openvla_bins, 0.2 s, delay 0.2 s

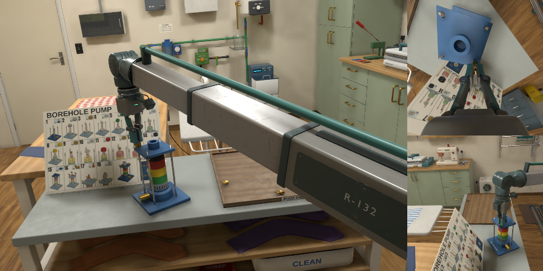R -209 7 1083, 8 94 34, -65 31 -69, 6. Camera 581, -8 -93 -35

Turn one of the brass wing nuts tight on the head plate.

127 126 127 125 91 114 83
